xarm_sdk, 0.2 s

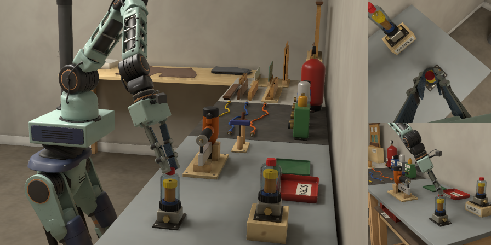R 481 -428 167, 42 -21 -88, -44 -90 0, 24. Camera 877 -1858 636, -23 94 -23, 97 24 1
arm.set_servo_cartesian([480.9, -428.4, 167.4, 179.9, -27.9, -26.3])
arm.set_gripper_position(148)

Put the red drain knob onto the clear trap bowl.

arm.set_servo_cartesian([480.8, -428.5, 163.5, 180.0, -27.4, -26.4])
arm.set_gripper_position(119)
